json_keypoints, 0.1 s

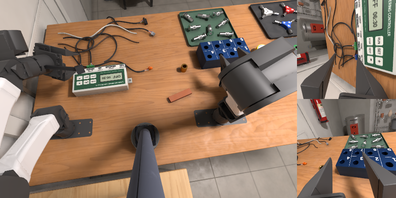R 260 -340 131, 94 32 -16, 32 -95 1, 75. L 274 230 125, 70 -24 -68, -63 25 -74, 54. Camera -96 -5 586, 40 -3 -92, -8 -100 0
{"right": {"points": [147.4, -377.5, 149.8, 244.4, -294.6, 130.2, 275.0, -384.5, 131.6]}, "left": {"points": [190.5, 258.6, 206.5, 251.0, 239.4, 98.2, 297.6, 221.1, 152.7]}}

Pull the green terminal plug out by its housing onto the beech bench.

{"right": {"points": [147.4, -377.4, 149.8, 244.3, -294.5, 130.0, 275.0, -384.4, 131.6]}, "left": {"points": [198.3, 257.1, 210.6, 255.0, 246.3, 99.4, 300.0, 219.0, 148.2]}}
